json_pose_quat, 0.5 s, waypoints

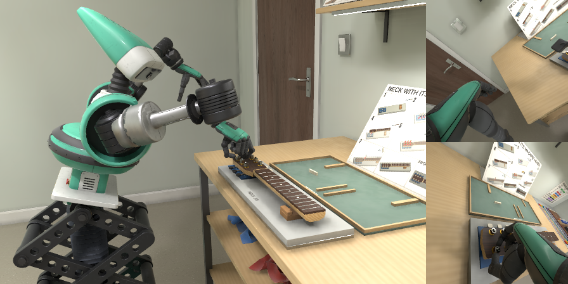R 470 -97 52, 0 0 -100, 82 -58 0, 9, tips 18 30 106, 18 62 108, 7 45 65, -10 42 57, -22 41 52. L 403 230 224, 0 0 -100, -100 0 0, 96, tips 15 12 123, 21 -106 124, 4 -106 125, -13 -107 122, -28 -104 102. Base. Camera 88 -1277 432, 24 94 -25, 97 -26 -5
{"right": {"position": [0.470, -0.097, 0.052], "rotation": [0.001, -0.888, -0.461, -0.002], "gripper": 0.009, "thumb": [0.018, 0.030, 0.106], "index": [0.018, 0.062, 0.108], "middle": [0.007, 0.045, 0.065], "ring": [-0.010, 0.042, 0.057], "little": [-0.022, 0.041, 0.052]}, "left": {"position": [0.403, 0.230, 0.224], "rotation": [0.001, -0.708, 0.706, 0.001], "gripper": 0.096, "thumb": [0.015, 0.012, 0.123], "index": [0.021, -0.106, 0.124], "middle": [0.004, -0.106, 0.125], "ring": [-0.013, -0.107, 0.122], "little": [-0.028, -0.104, 0.102]}, "base": [0.000, 0.000, 0.000]}

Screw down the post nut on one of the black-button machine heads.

{"right": {"position": [0.470, -0.097, 0.062], "gripper": 0.010, "thumb": [0.018, 0.029, 0.106], "index": [0.017, 0.064, 0.108], "middle": [0.007, 0.044, 0.074], "ring": [-0.010, 0.041, 0.063], "little": [-0.022, 0.040, 0.057]}}
